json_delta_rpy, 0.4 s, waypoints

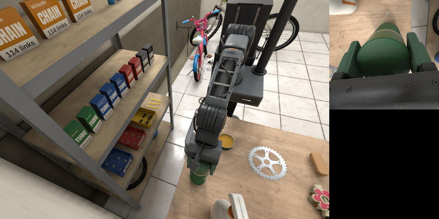R 707 -30 1041, 36 2 -93, 5 -100 0, 65. Camera 928 -29 1577, -58 -30 -76, -38 92 -7

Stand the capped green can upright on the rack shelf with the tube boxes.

{"arm": {"position": {"x": -3.1, "y": -3.2, "z": 77.1}, "rotation": {"roll": 0.0, "pitch": -0.1, "yaw": -1.0}, "grip": 0.58}}
